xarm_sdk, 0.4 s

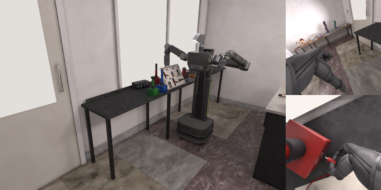R 172 -488 42, 81 21 -54, -45 -36 -82, 2, tips 15 29 90, 16 49 91, 6 38 52, -9 36 47, -18 35 43. L 379 350 351, 17 -30 -94, -98 -12 -14, 81, tips 13 10 103, 18 -89 104, 3 -90 105, -11 -90 102, -24 -88 86. Base. Camera 2250 989 743, -70 -63 -34, -66 75 -1
right.set_servo_cartesian([171.7, -487.9, 42.2, -123.5, -11.3, -67.8])
right.set_gripper_position(18)
right.move_thumb(15.3, 29.1, 90.2)
right.move_index(15.8, 48.8, 90.9)
right.move_middle(5.5, 38.0, 52.4)
right.move_ring(-8.5, 35.8, 47.2)
right.move_little(-18.0, 34.7, 42.9)
left.set_servo_cartesian([378.8, 349.8, 350.8, -171.5, -18.6, -85.9])
left.set_gripper_position(850)
left.move_thumb(12.7, 10.3, 103.3)
left.move_index(17.7, -89.0, 104.3)
left.move_middle(3.3, -89.5, 105.2)
left.move_ring(-10.5, -90.1, 102.1)
left.move_little(-23.7, -87.9, 85.7)
base.move(0.0, 0.0, 0.0)

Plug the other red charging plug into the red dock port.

right.set_servo_cartesian([173.6, -487.8, 35.7, -123.1, -11.7, -67.8])
right.set_gripper_position(0)
right.move_thumb(17.4, 46.3, 80.2)
right.move_index(19.5, 30.8, 76.6)
right.move_middle(5.5, 38.1, 52.3)
right.move_ring(-8.8, 35.2, 46.8)
right.move_little(-17.5, 33.9, 43.4)
left.set_servo_cartesian([378.7, 349.8, 350.9, -171.6, -18.7, -85.9])
